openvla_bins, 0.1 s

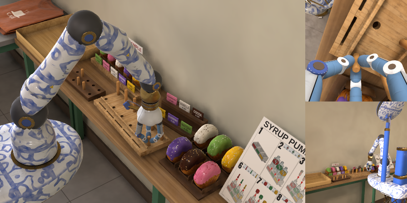R -13 131 1653, -3 79 62, 84 -32 45, 8, tips 0 -11 146, 10 6 146, -11 6 146. Base. Camera 1170, 3 -79 -61

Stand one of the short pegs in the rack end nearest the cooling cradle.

128 129 129 128 128 128 0 128 128 128 128 128 128 128 128 128 128 128 128
